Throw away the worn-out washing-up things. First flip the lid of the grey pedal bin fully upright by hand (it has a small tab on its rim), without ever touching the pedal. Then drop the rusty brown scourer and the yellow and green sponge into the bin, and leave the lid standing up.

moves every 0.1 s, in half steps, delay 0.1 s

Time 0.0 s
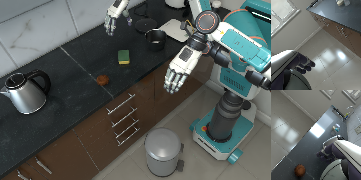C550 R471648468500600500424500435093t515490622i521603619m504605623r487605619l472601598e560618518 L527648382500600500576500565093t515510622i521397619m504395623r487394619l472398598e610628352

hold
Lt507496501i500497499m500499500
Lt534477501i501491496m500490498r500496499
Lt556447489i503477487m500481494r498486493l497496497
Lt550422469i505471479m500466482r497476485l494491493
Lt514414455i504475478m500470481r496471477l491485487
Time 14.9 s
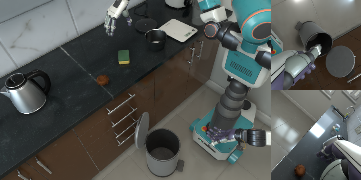C550 R471649468500600500424500435093t515490622i521603619m504605623r487605619l472601598e559597524 L576753385418496557504400498000t564404580i523412609m505407616r486413611l467423596e697720357

Re500484502 L500480500e500486504
R502498502 L500486500e500492504
Le500498504
hold
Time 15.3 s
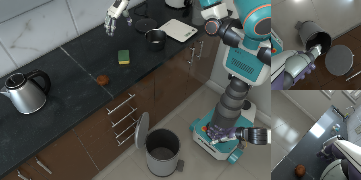C550 R471649468500600500424500435093t515490622i521603619m504605623r487605619l472601598e559594525 L576750385418496557504400498000t564404580i523412609m505407616r486413611l467423596e697718358

R500498500
hold
L502498500
L502498500500500498500
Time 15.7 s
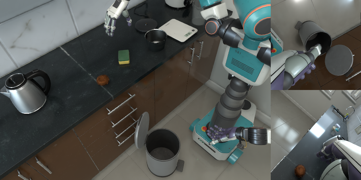C550 R471649468500600500424500435093t515490622i521603619m504605623r487605619l472601598e559594525 L575750385418496557503400498000t564404580i523412609m505407616r486413611l467423596e697718358

R502496502498500500500
R496496498494498503500 L500500500
R487496493487494507500e496514518
R483492494477492512500e495522529
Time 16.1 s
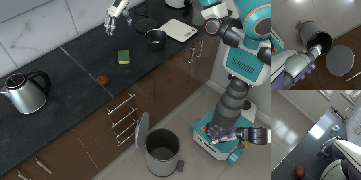C550 R470648467499600497425497434093t515490622i521603619m504605623r487605619l472601598e559595526 L576750385418497557503400498000t564404580i523412609m505407616r486413611l467423596e697718358

R477486492469492515500e494534539
R471482493462492520500e490546547
R463478495456494526500e489558553 L500498500
R456476502453500531500e485568556
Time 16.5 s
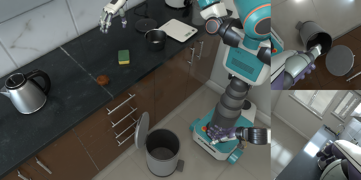C550 R463644464484593467433465435093t515490622i521603619m504605623r487605619l472602598e556606537 L576750385418497557503400498000t564404580i523412609m505407616r486413611l467423596e697718358

R446476507453506533500e479580554
R439478510453512533500e472590549
R433488512454520528500e466598539
R429502513458528524500e458602528
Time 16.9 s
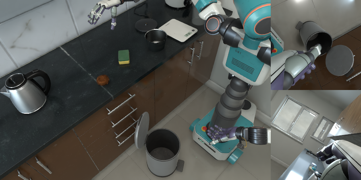C550 R451639465463573443440434455093t515490622i521603619m504605623r487605619l472602598e552619545 L576750385418497557503400498000t564404580i523412609m505407616r486413611l467423596e697718358

R426522507465534515500
R429544495474534504500e444606499
R437562474483532494500e438602484
R453580450494528482500e433596468
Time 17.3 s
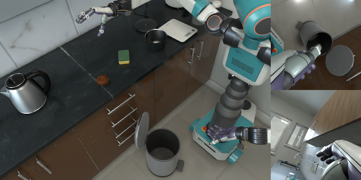C550 R432647464442555440437423490093t515490622i521603619m504605623r487605619l472602598e538647547 L575750385418497557502400498000t564404580i523412609m505407616r486413611l467423596e697718358

R473592424508518473500e431586452
R495596404519508468500e430570440
R515598398531500465500e438552436
R530586413539494466500e446528437
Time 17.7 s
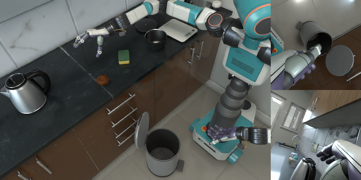C550 R431669445453575453420441486093t515490622i521603619m504605623r487605619l472602598e524663535 L576750385418497557502400498000t564404580i523412609m505407616r486413611l467423596e697718358

R537572440545492468500e459514446
R534562473548492471500e470502459
R528554503546496474500e481490474
R523542530542500478500e488486483
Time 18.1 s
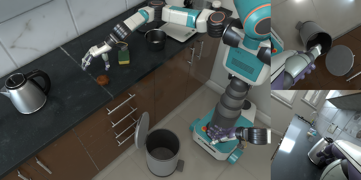C550 R439685439474595481411469467093t515490622i521603619m504605623r487605619l472602598e517663525 L575750385418497557503400498000t564404580i523412609m505407616r486413611l467423596e697718358

R516532543536504481500e493486491
R512526545531506483500e498490496
R510518543525506486500e498488498
R510512537519504488500
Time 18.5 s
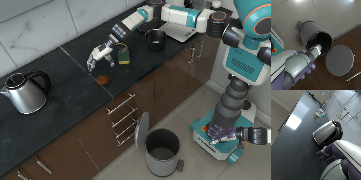C550 R442691449487599504407489465093t515490622i521603619m504605623r487605619l472602598e516661524 L576750385418497557503400498000t564404580i523412609m505407616r486413611l467423596e697718358

R506508526513502493500
R503504514508502495500
hold
hold
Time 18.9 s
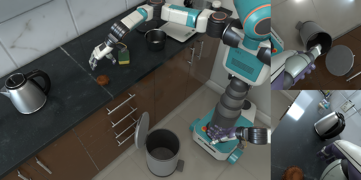C550 R443692453491599511406495465093t515490622i521603619m504605623r487605619l472602598e516660524 L576750385418497557503400498000t564404580i523412609m505407616r486413611l467423596e697718358

hold
hold
R492522499500498502500
R482548496500496500500
R474572496500494500500
